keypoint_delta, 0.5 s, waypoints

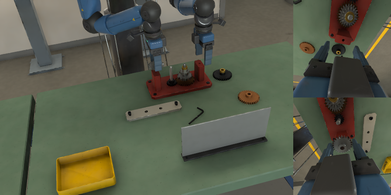R -26 670 1052, 1 100 0, 22 0 -98, 63. L 173 687 1098, 1 100 0, -28 0 96, 78. Base. Camera 807, -6 63 78, 100 10 0

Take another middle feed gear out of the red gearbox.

R413556481502500490496500510 L422557483492499498504500502 B500499500
